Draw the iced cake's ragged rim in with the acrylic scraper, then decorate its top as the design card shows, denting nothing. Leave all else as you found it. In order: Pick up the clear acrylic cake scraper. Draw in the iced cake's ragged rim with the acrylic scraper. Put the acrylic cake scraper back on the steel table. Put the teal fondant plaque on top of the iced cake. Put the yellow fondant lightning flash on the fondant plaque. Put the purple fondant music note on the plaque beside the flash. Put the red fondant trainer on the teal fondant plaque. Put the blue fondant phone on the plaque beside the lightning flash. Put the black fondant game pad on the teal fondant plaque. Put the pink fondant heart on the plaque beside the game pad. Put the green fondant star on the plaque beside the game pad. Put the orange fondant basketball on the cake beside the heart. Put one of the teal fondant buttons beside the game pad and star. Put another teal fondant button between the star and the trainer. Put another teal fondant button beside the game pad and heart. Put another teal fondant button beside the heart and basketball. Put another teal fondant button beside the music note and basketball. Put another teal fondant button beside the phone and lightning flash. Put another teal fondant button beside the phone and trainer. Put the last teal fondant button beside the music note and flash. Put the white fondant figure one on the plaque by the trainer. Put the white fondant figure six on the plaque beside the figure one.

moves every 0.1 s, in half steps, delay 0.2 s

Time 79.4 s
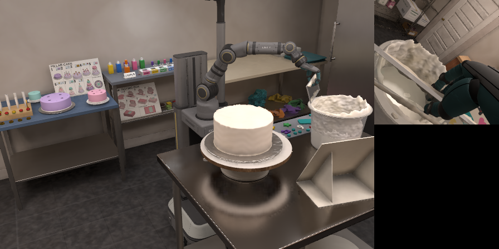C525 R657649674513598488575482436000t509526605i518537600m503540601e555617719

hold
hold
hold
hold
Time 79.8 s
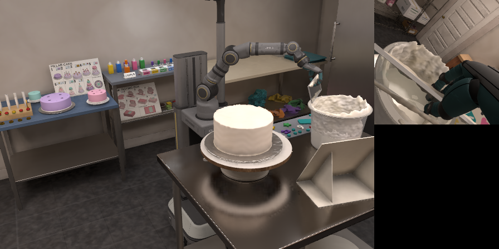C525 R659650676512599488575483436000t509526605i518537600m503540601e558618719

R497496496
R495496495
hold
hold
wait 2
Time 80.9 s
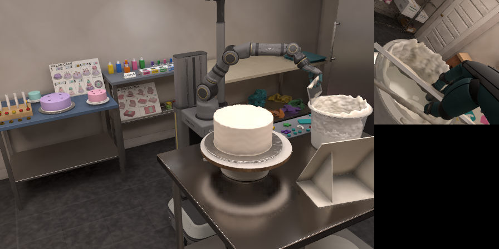C525 R660652676511598487573483434000t509526605i518537600m503540601e558618719

R486506480
R477502468
R473500458
R471500457
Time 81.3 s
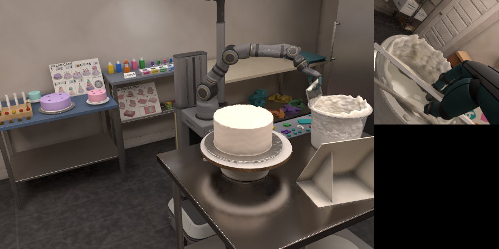C525 R658655674511598485572482433000t509526605i518537600m503540601e558618720

R472498461
R476494470
R480490481
R476492492
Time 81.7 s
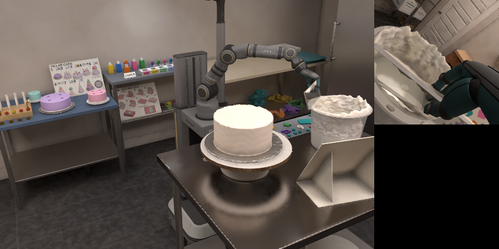C525 R654655668511598486572482433000t509526605i518537600m503540601e555617718

R473496499
R478502500
R491504504
R507504515
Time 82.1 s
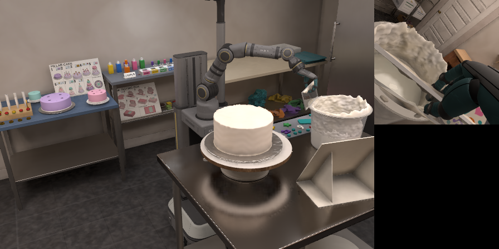C525 R650654666511598486572482433000t509526605i518537600m503540601e552616718

R518502527
R529502543
R534500550
R538500558
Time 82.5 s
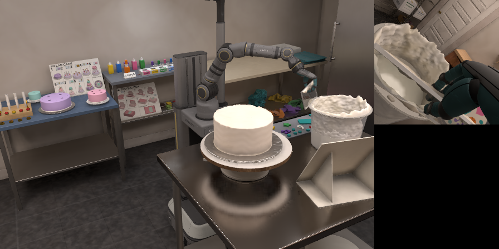C525 R651655669511598486572482433000t509526605i518537600m503540601e552615720

R535498554
R527490542
R515478526
R506462509
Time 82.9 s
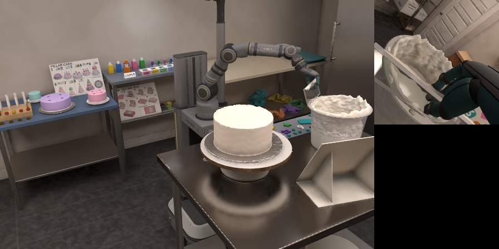C525 R658655679511598486572482433000t509526605i518537600m503540601e555616721

R498452500
R497462496
hold
hold
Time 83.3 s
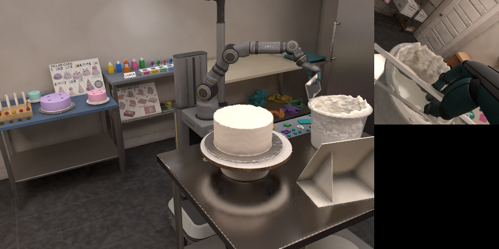C525 R659649681511598486572482433000t509526605i518537600m503540601e557617722

hold
hold
R482492481500502500500
R464484460500504498500
R438476435499508496500
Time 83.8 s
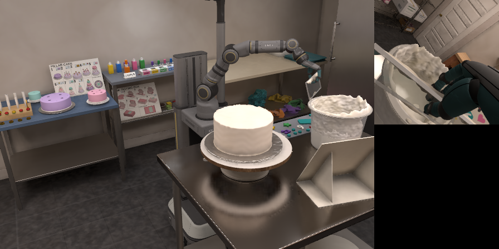C525 R659648681511598486572482433000t509526605i518537600m503540601e558618722

R423472417497510494500
R409472402495514495500
R399472389495516495500
R393474382495516495500
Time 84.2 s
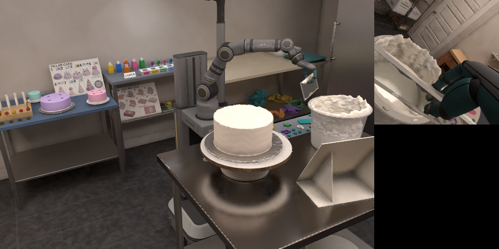C525 R649644670512598484569480430000t509526605i518537600m503540601e552614722

R391474381495516493500
R391480381495516493500
R391484381495516493500
R391488381495516495500
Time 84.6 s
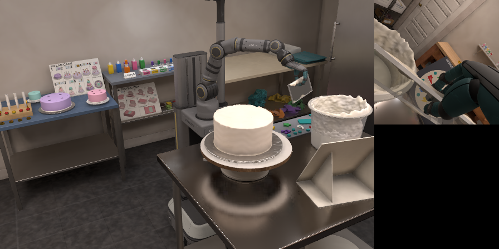C525 R631640650515597479561475425000t509526605i518537600m503540601e543611722

R391492381495516495500
R391494381493518495500
R391496381493518493500
R391498383493518495500
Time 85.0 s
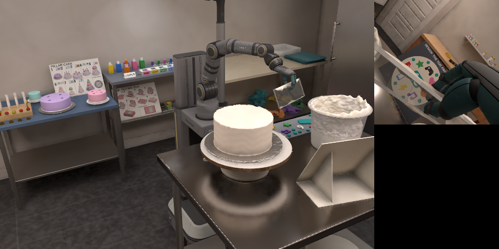C525 R612638629516596475552471420000t509526605i518537600m503540601e538611720

R393500382493516495500
R396500386493516495500
R401500389493514495500
R409500402493514495500
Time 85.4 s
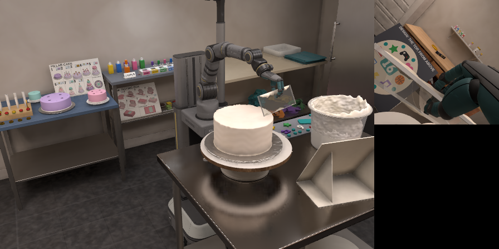C525 R593638608516594470543466416000t509526605i518537600m503540601e536613713

R422500413493512495500
R435500429493510497500
R448500443495508497500
R467498466
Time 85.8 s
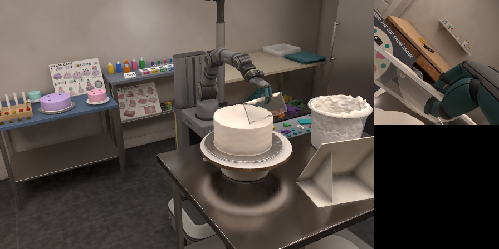C525 R577638591516592465535461415000t509526605i518537600m503540601e534618703

R485498485
hold
hold
hold
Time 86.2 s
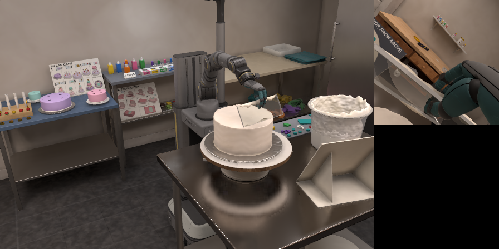C525 R571638585516592463532460414000t509526605i518537600m503540601e532621698

R500498500
R502504500
R502514502
R503524504500502500500
R498524509
R494522511
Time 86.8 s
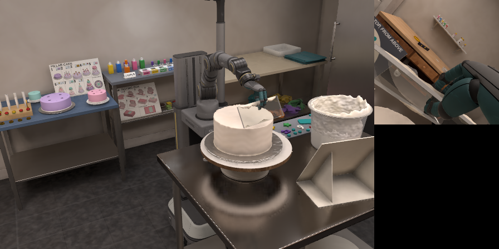C525 R572640585516592463532460414000t509526605i518537600m503540601e532621698

R492518512
R492512512
R491508514
R486504521
